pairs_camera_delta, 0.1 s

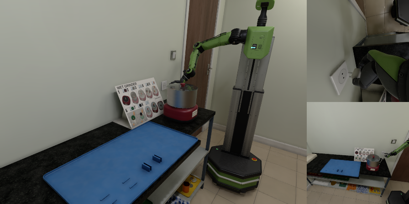R 160 -145 1722, -98 18 -7, 13 89 44, 19, tips 14 25 123, 15 74 125, 7 45 63, -10 43 55. Base. Camera 569, 3 -95 -33

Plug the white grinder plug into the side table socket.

position x=-7 y=-4 z=+1 rotation rx=+0.9 ry=-1.3 rz=+0.2 grip=-15 thumb thumb_x=+4 thumb_y=+41 thumb_z=-18 index index_x=+8 index_y=-48 index_z=-23 middle middle_x=+0 middle_y=+0 middle_z=+0 ring ring_x=+0 ring_y=+0 ring_z=+0 | base forward=+0 left=+0 turn_left=+0.0
